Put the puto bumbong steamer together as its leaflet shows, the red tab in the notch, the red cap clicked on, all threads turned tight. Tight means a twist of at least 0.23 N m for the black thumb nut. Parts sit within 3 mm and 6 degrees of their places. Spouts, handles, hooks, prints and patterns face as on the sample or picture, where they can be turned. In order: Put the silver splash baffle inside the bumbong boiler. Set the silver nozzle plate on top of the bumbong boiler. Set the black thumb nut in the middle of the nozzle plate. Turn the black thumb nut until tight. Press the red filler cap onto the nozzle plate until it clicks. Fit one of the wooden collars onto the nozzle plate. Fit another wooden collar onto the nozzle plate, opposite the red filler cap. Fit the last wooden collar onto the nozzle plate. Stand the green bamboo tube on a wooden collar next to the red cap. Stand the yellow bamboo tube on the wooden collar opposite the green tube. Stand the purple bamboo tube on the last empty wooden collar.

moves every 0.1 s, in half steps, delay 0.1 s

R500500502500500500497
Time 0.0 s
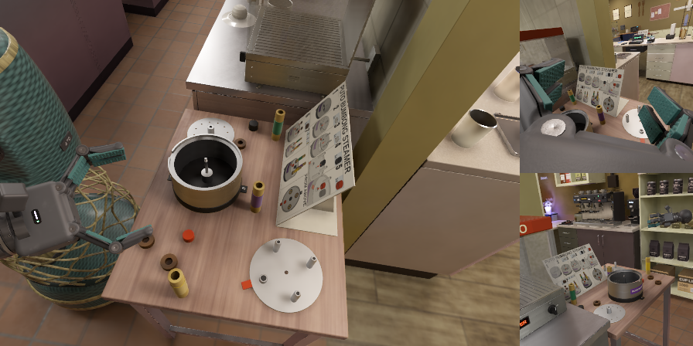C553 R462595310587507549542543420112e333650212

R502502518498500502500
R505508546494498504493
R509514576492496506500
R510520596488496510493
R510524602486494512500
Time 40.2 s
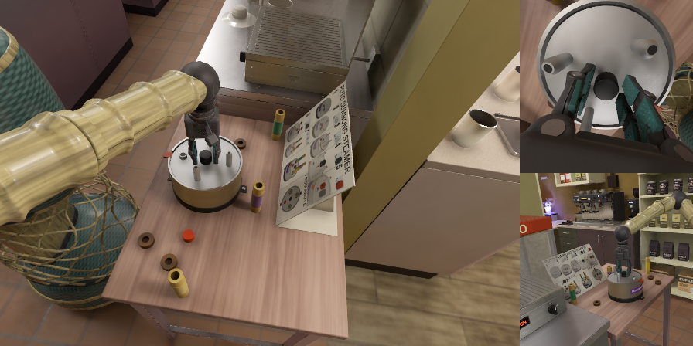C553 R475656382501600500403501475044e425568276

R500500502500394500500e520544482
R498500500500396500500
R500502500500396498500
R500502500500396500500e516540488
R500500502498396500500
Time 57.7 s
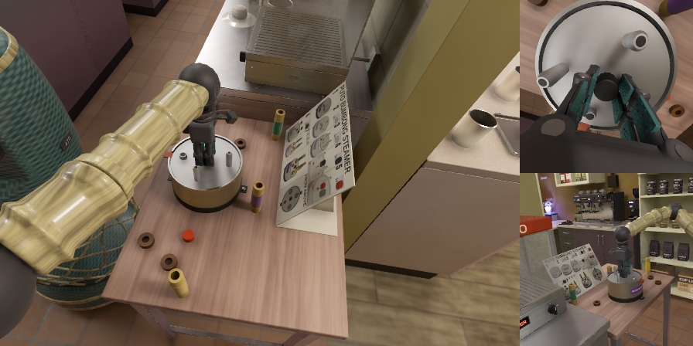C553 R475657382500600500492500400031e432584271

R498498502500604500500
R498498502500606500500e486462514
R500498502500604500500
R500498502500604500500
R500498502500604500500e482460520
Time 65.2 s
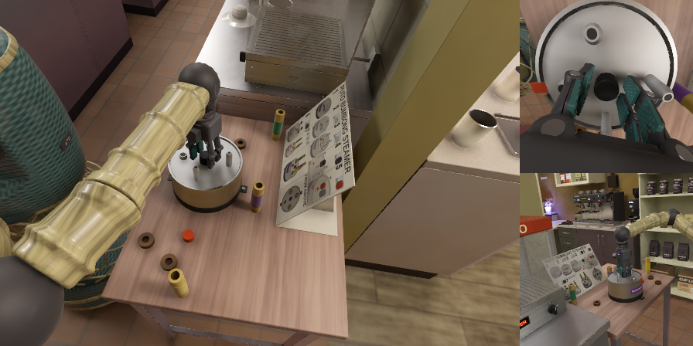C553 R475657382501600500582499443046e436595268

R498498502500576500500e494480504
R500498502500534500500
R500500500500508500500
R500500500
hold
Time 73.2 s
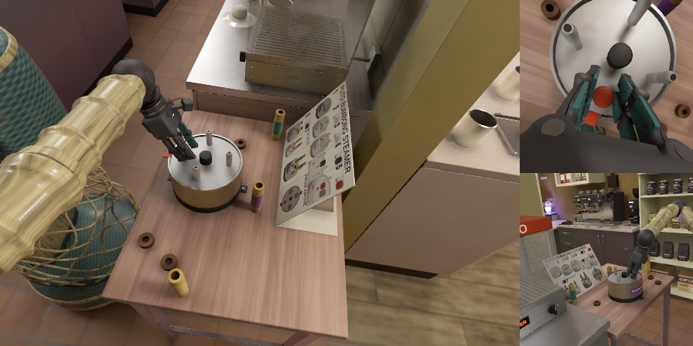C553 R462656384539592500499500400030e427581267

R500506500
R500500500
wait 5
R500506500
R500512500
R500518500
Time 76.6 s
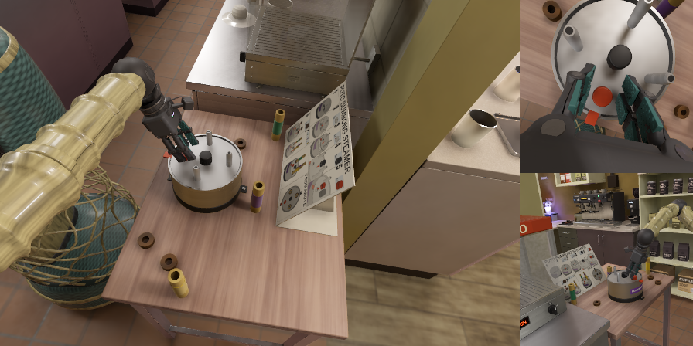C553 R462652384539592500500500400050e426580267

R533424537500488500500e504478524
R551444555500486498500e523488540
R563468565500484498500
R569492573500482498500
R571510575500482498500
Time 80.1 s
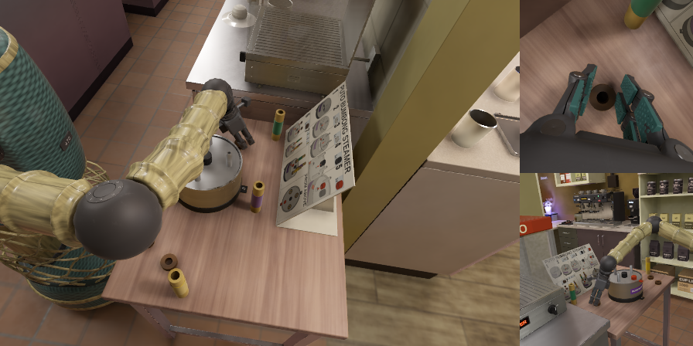C553 R501684426537591519546500411039e456602301

hold
hold
R500474502
R498446500500498500500
R494422496
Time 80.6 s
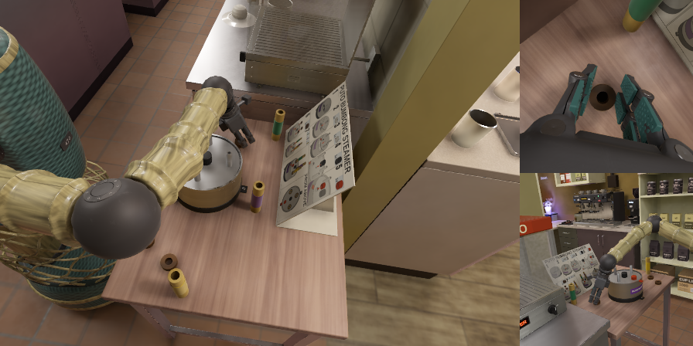C553 R501680427537591519546500411039e456601301

R492408492500498500500
R486404484500496500500e474462476
R478406478500494500500e471466467
R471412469e467466461
R465416461500496500500
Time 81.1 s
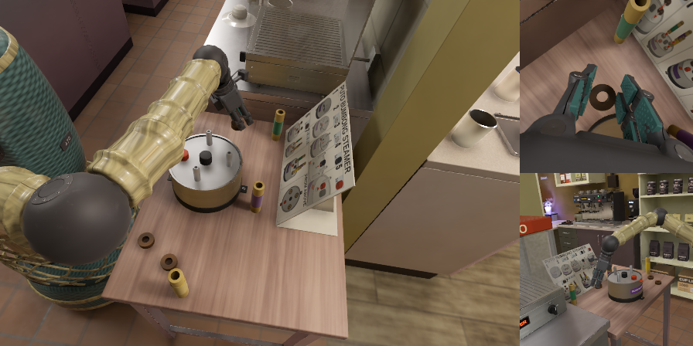C553 R497656422536591521550500413039e449590295

R457426455500494500500
R451438447498494502500
R447452441
R447468441500498500500
R453490447500498500500
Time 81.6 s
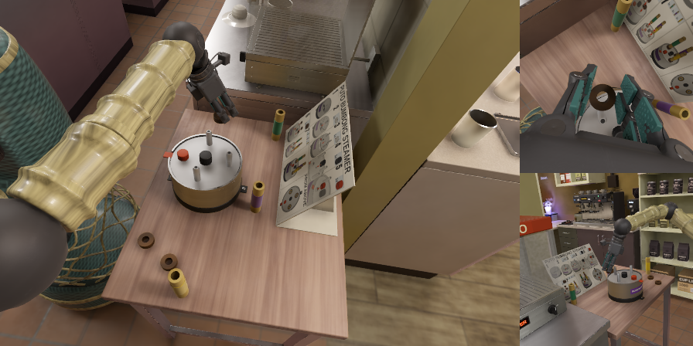C553 R484638408536591522553500415039e438583280

R465508459498498502500
R480520478498498502500
R492520494
R498514500
Re506510498
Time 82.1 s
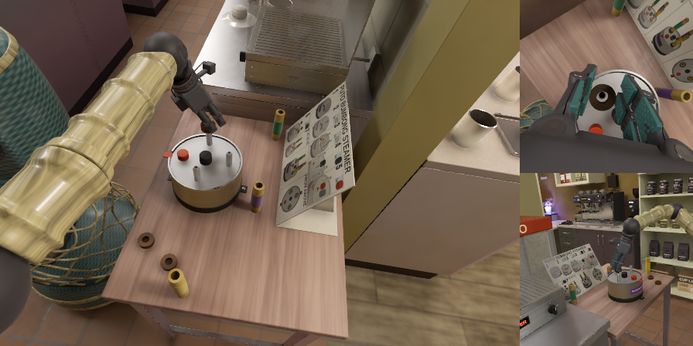C553 R478641400535591522554500416039e432584270

hold
hold
R500500500
R502504500
R502510500
R500516500
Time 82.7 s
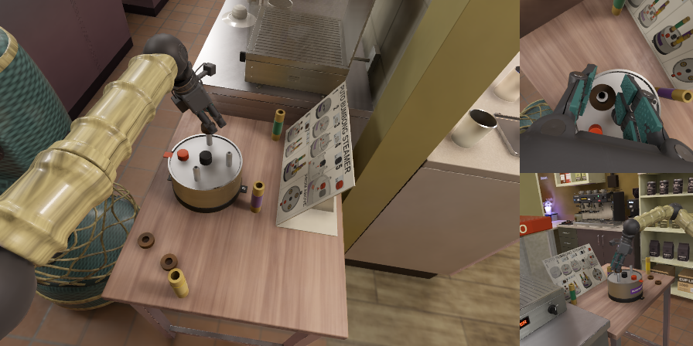C553 R478641400535591522554500416039e432585270

R500520500
R500524500
R500526500
R500526500
R500524500
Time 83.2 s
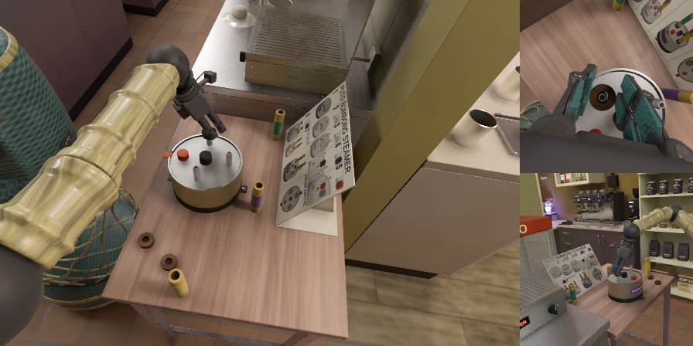C553 R478647400535591522554500416039e433587270

R500524500
R500524500
R500524500
R500520500
R500514502
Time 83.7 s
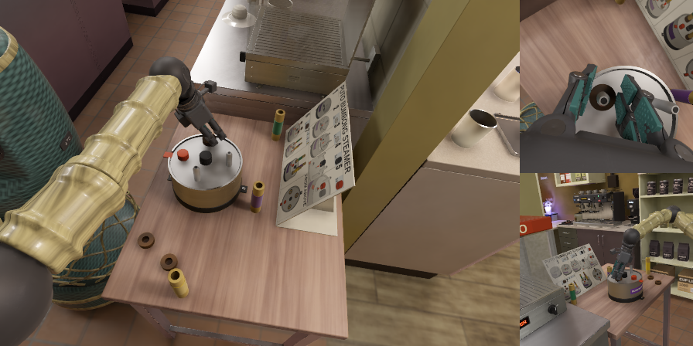C553 R478654400535591522554500416039e435590270

R500508500
R500502500
hold
hold
R500500500500500500513
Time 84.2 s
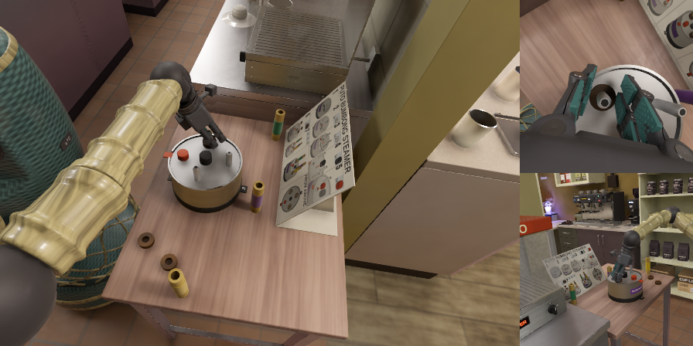C553 R478656400535591522554500416039e435591270

hold
hold
hold
hold
hold
R500470502500502502504
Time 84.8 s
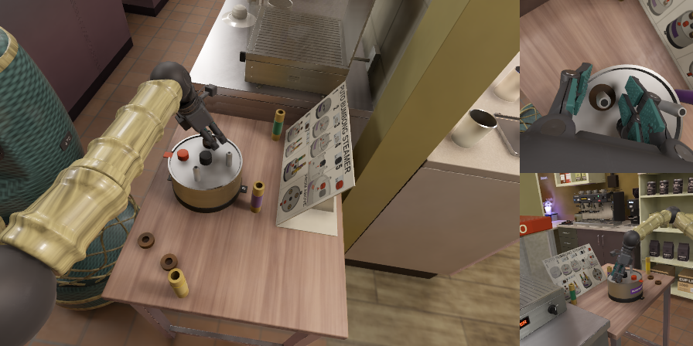C553 R478656400535591522554500416052e435591270

R496442500500504502500
R480432488500512500500e476472492
R463438471500520502500
R443466453500524504500
R429494439500526504500
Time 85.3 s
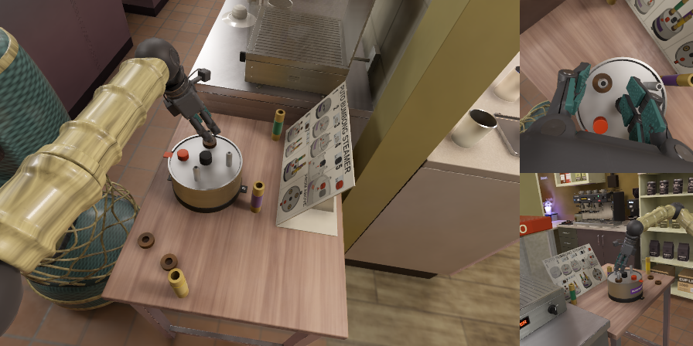C553 R474643397536591520546501411056e430585268

R427512427500528504500
R432518421500532506500
R440524417498534506500e449514443
R450528413498534506500
R460532407500534506500
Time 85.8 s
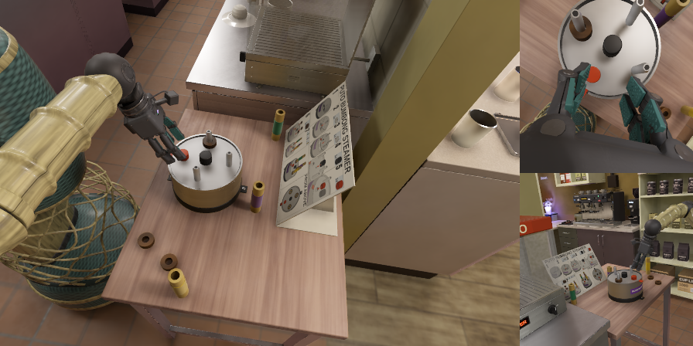C553 R454646374537593509517503401056e415584253

R470534403498536506500
R482538402498536506500e443544441
R494540402498536506500e443554441
R504542402498534506500e447556447
R512544404498534506500
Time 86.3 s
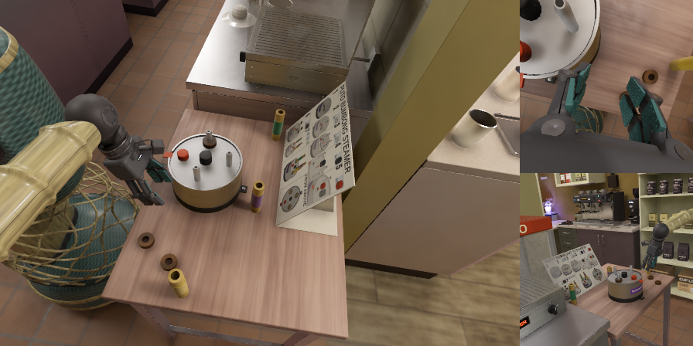C553 R449656347533594497483503401056e398595235

R522546408498532506500
R530550413498530504500
R532554417498528504500
R533556425500524504500
R529554443500520502500
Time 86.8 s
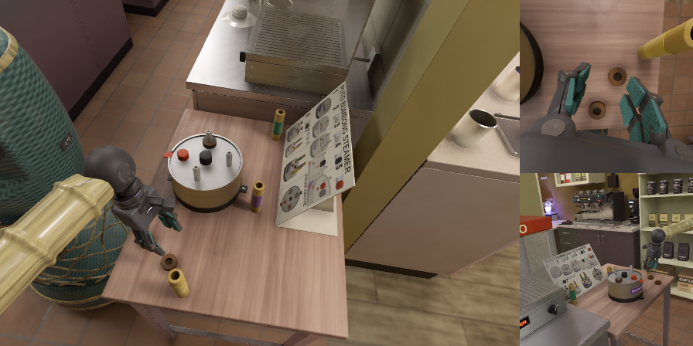C553 R456668325527596489458501409056e386609224

R521550462498514502500
R510540482498508500500
R504528494498504500500
R500514498
hold
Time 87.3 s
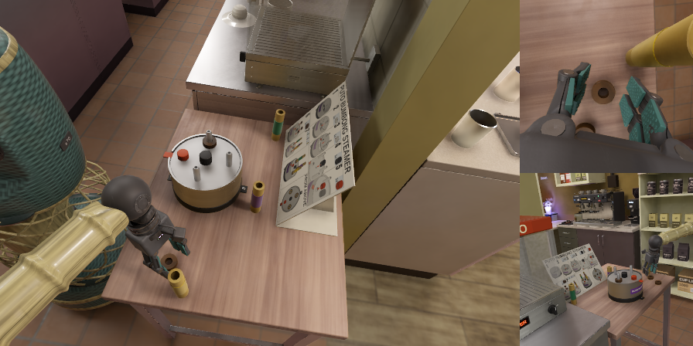C553 R460680316524596486448500415056e383615222

hold
hold
R502512500500502498500e502514498
R502524498e502516498
R500522498
R500514500
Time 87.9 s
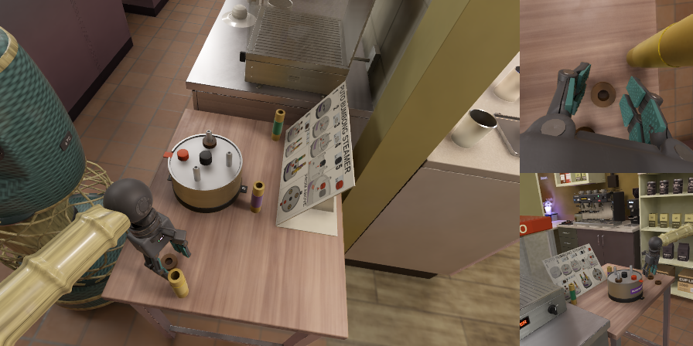C553 R461683316524596486447501415056e384617222

R500506502
hold
hold
R500498502498500500477
hold
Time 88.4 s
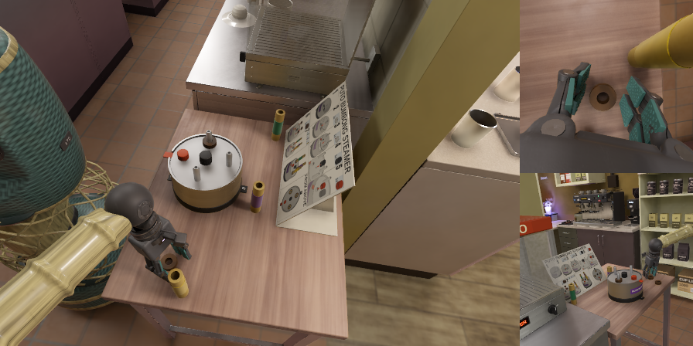C553 R461685315524596486447501415056e384618222

R500500502
hold
hold
hold
R500500500500500500490
hold
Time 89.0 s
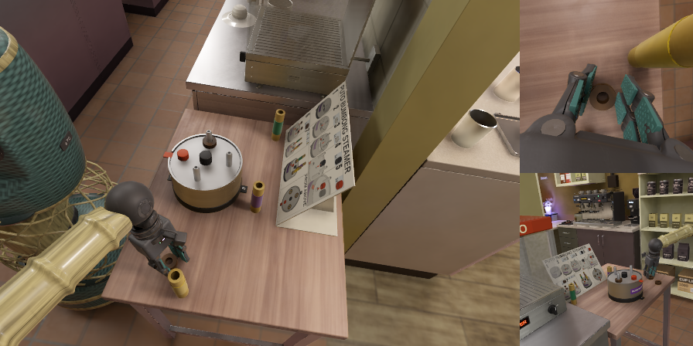C553 R461685316524596485447500415040e385618222

hold
hold
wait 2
R498472506500498500500
R496442512500496500500
R489422534500492500500
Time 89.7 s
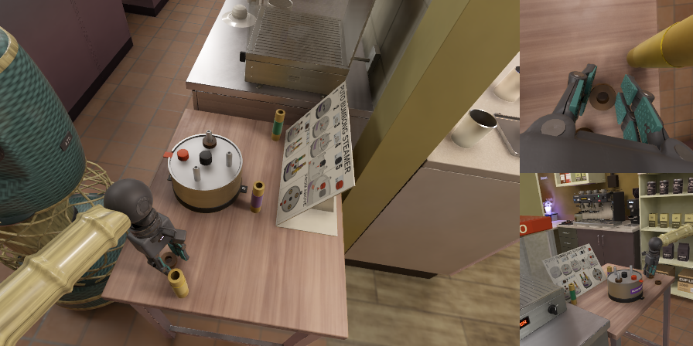C553 R460681316525596485448500414040e384617222

R485418556500486500500
R485422570500484500500
R485426578500484502500e545446535
R490430584500482502500
R496436586500480500500
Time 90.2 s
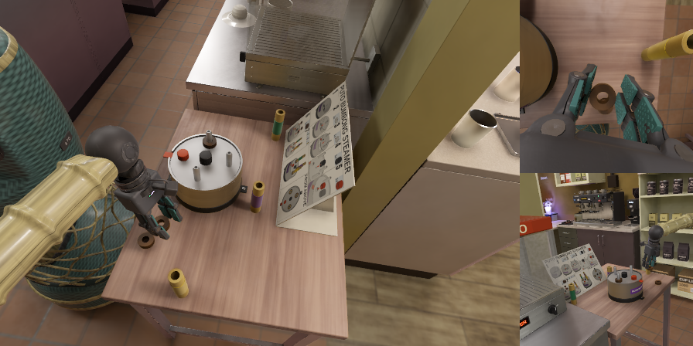C553 R457661331526596488459500409040e391604228

R504436588500478500500
R514438588502478500500
R528442587502480500500
R540444583500480500500e557458561
R554450579500478500500
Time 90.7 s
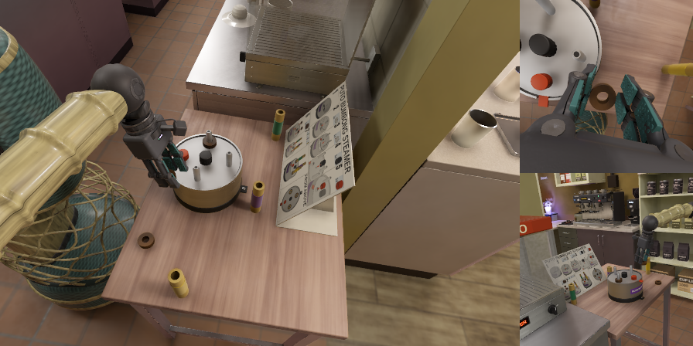C553 R460642357528596494479500402040e405586244

R567458571502478500500
R579464564502480498500
R587474554500482498500
R593490546500484498500e551504547
R591506536500484498500e549516539
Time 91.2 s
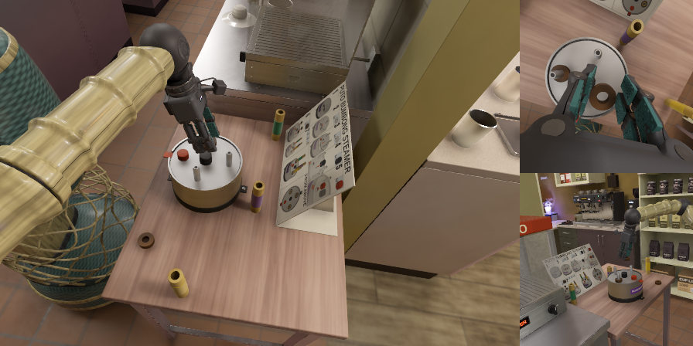C553 R480632375528596499498499400040e420579261

R574526521500488498500
R550540513502492498500
R526538504
R508530498500498498500
R500516498
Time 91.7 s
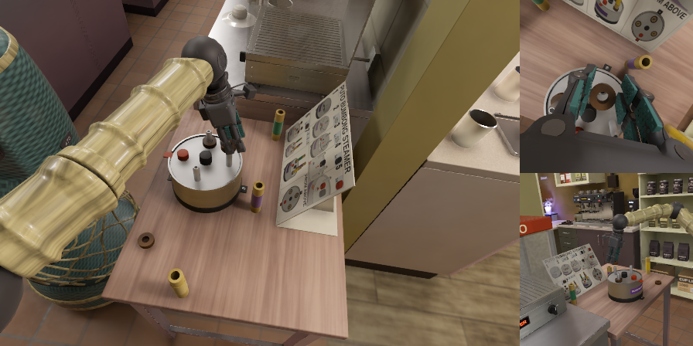C553 R495639380528596502506500400040e430584269

hold
hold
hold
R502504500
R504510502
R502514502
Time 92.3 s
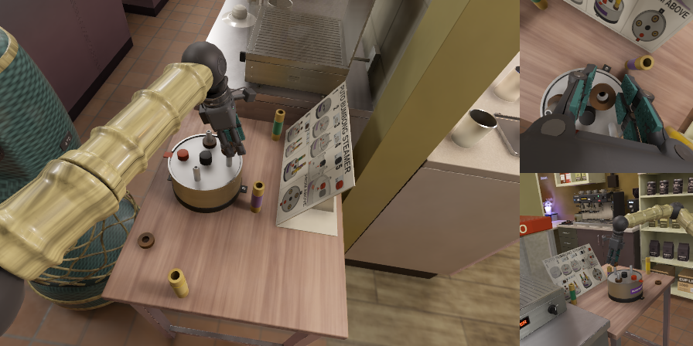C553 R495641380529596502507500400040e430584268

R500516500
R500520500
R500524500
R500526502
R500524502
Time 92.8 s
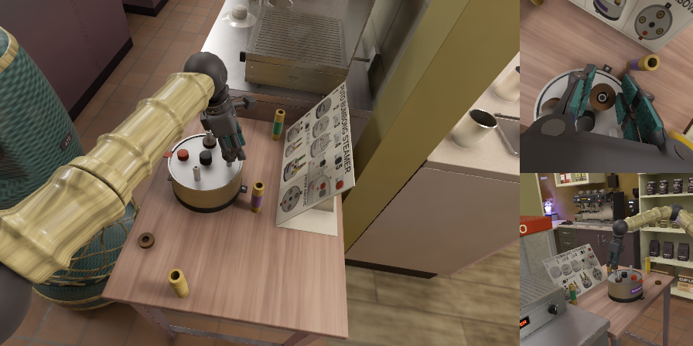C553 R495647380529596502507500400040e431586268

R500524500
R500524500500500502500
R500524500e508516498
R500524502e508516498
R500520500
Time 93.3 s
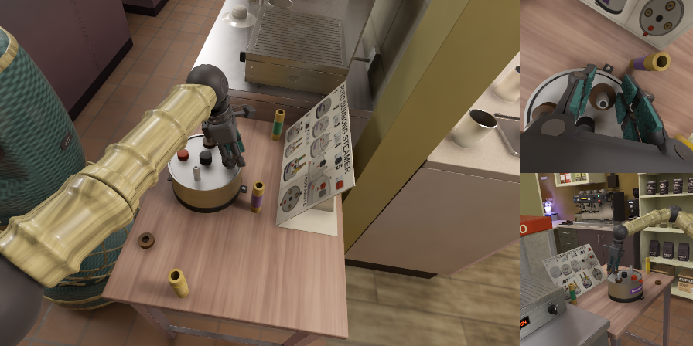C553 R495654380528596502507500400040e433589268

R498514500
hold
R500502500
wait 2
R500502502500500500512
hold
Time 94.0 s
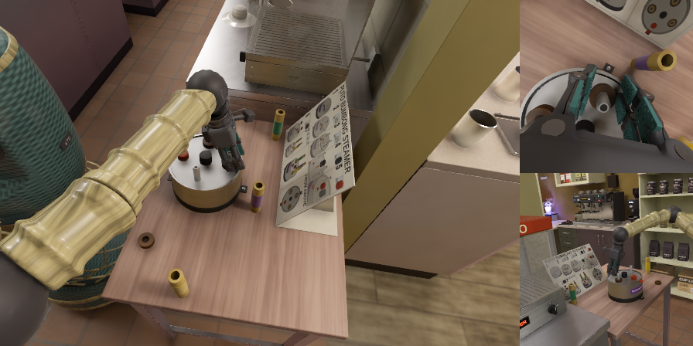C553 R495657380528596502507500400040e434591268

hold
hold
hold
hold
R500470500500500500504
R498440498
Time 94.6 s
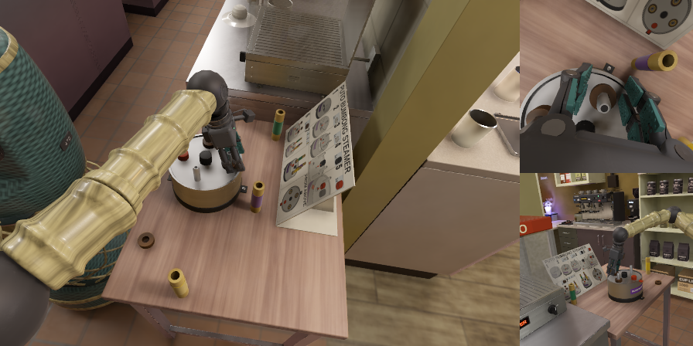C553 R495657380528596502507500400052e434591268

R484426490500502502500
R468428475500504506500
R449452453500504508500e457492457
R431480435500504508500e447510437
R423496427500504508500e441516433
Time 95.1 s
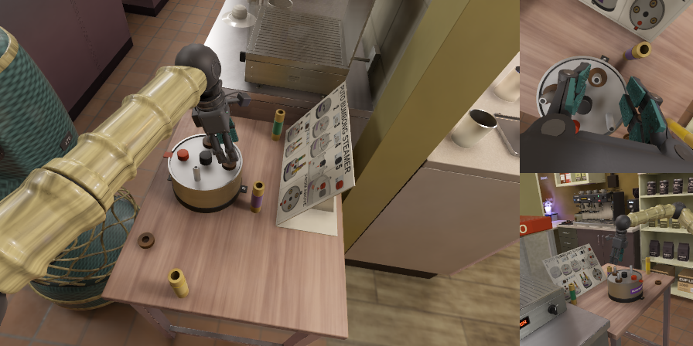C553 R488641374525597501505500400056e426585263

R421504428500506510500e439520433
R423514431500506510500
R423520431500506510500
R423524431500506512500
R425530433500506512500
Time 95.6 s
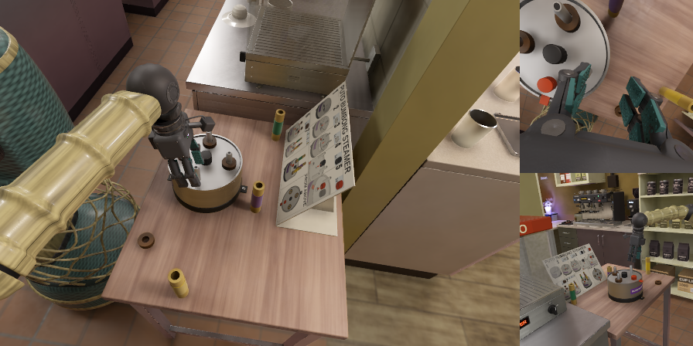C553 R468642354518598501500501400056e409591244

R427538435498504512500
R429546435498504512500e439554447
R437560443500506510500
R447574451500506510500
R465586467500504510500
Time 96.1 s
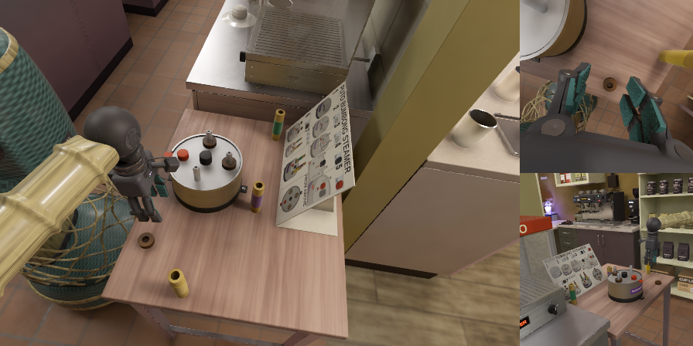C553 R449654336509600500495501400056e391604228

R482592486500504508500
R494586496498504506500
R498570500498502506500
R500552500e510522498
R500536500500502500500
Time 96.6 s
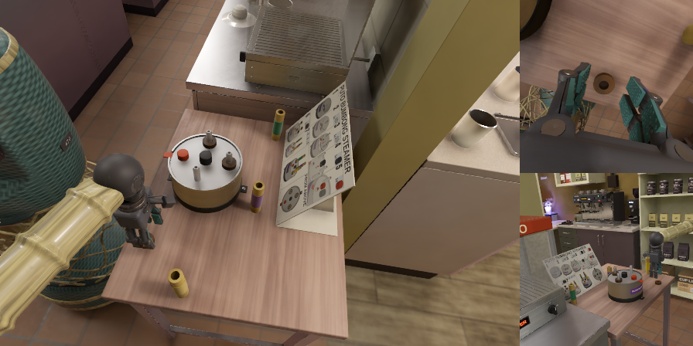C553 R444677331501600499491499400056e389613225

R500518500
hold
hold
hold
R498510502502500502500
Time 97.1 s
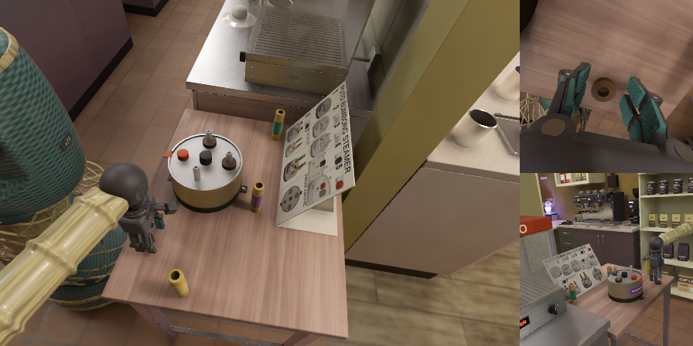C553 R444682331501600499490499400056e389616224

R496522502
R496522502
R498516500
hold
R500502502
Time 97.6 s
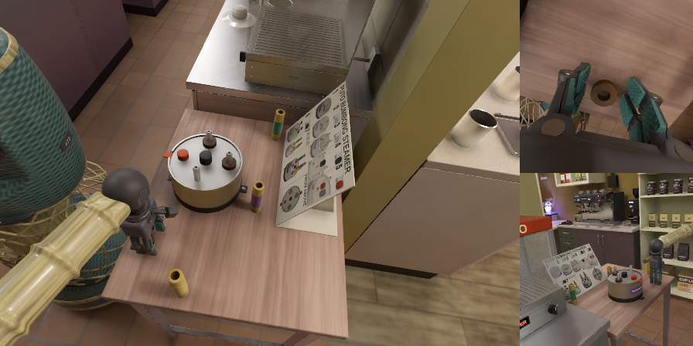C553 R444686331500600500490500400056e390617224

R500500502500500500477
hold
hold
hold
hold
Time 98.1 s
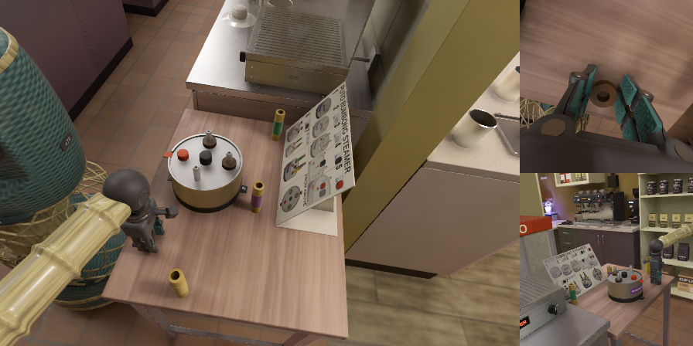C553 R444686331500600500490500400038e390618224

R500498502500500500493
R500498500500500500504
hold
hold
R500500502
hold
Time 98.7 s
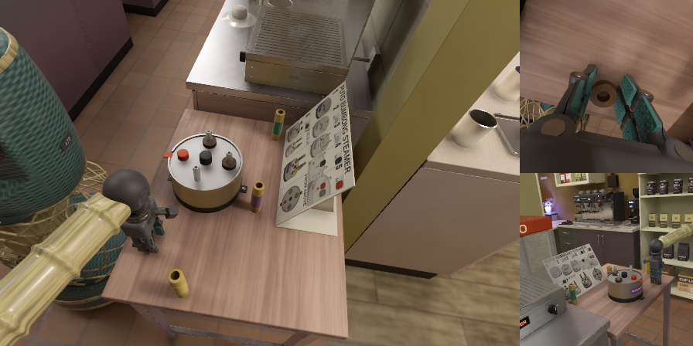C553 R444686331500600500490500400038e390618224

hold
hold
R498470500
R500438502
R504414508
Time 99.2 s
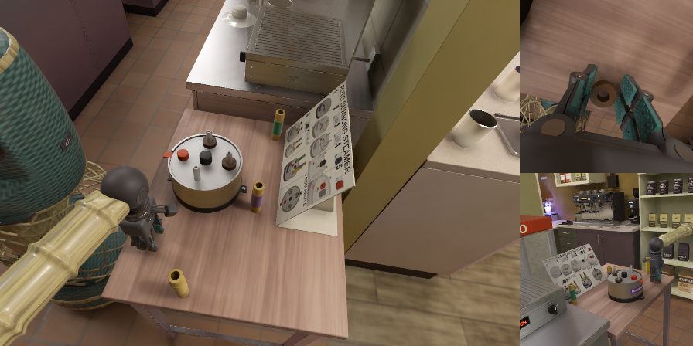C553 R444682331501600501490501400038e389617224

R512402516500502500500e512462514
R525402528498504500500e530454523
R537410541498504500500
R549420553500504502500
R555428559500504500500
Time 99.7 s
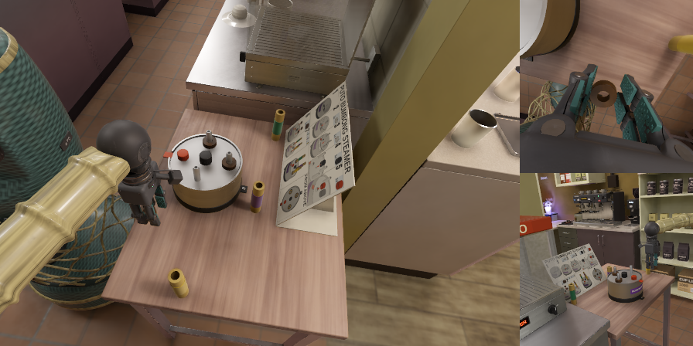C553 R450657339501600500488500401038e394605230

R559438563500504500500
R563444567
R565454569500502498500e565460565
R563464567500504498500
R555484559
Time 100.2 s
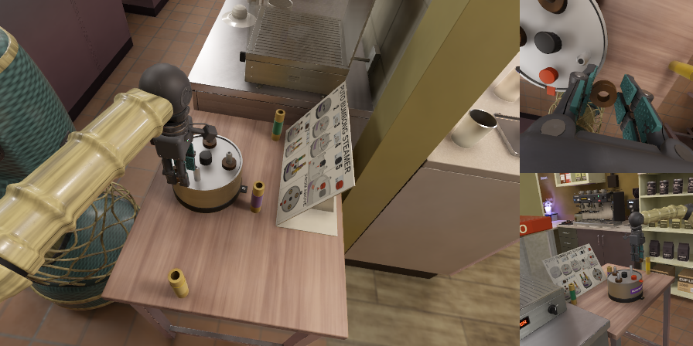C553 R466641357500600500485500401038e412589247

R545500547
R525514526
R508520508
R500514500
hold
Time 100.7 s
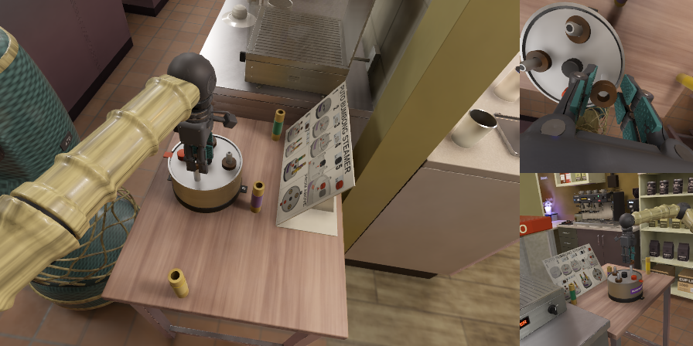C553 R474642365500600500484500401038e421586257

hold
hold
R500504500
R502510500
R502514500
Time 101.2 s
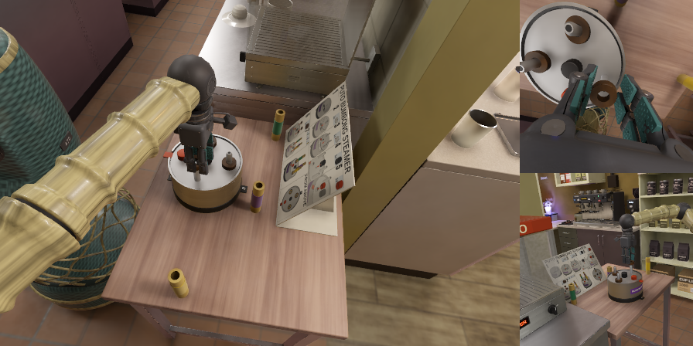C553 R475643365500600500484500401038e422586257

R500516500502502500500
R500518500
R500522500500500500500
R500524500
R500524502
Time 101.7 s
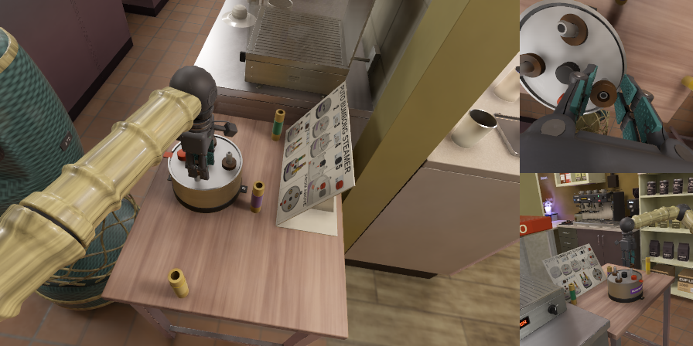C553 R475649365500600501483501401038e422588256

R500524500e506516496
R500526500
R498526500
R498524502
R500518502
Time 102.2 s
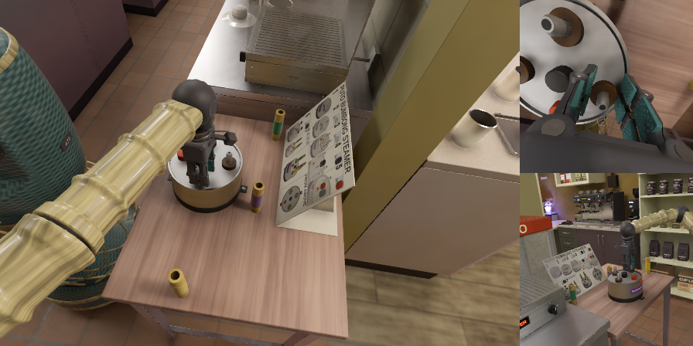C553 R475656365500600500483500401038e424592256

R500514500
hold
hold
R500500502
hold
R500500502500500500514
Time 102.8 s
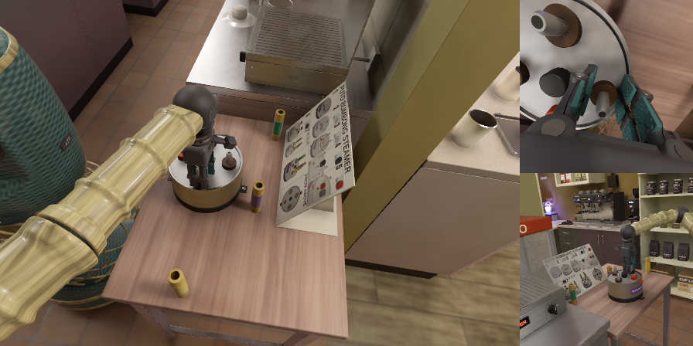C553 R475658365500600501483501401037e424593256

hold
R500500500
hold
hold
hold
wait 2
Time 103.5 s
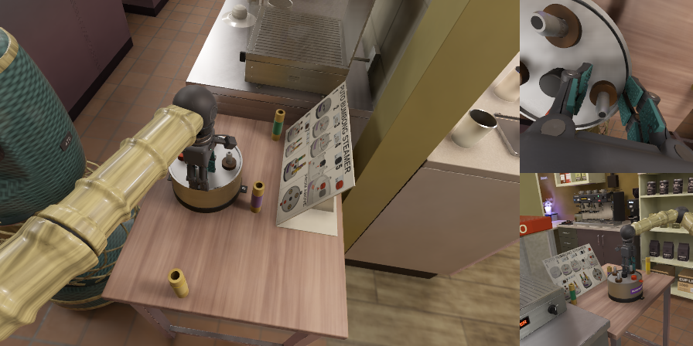C553 R475658365500600501483501401051e424593256

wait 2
R500470502500498500495
R500440502500498498500
R500416502500494494500e484472500
R500404502500490492500e482472500
R504402504500488492500
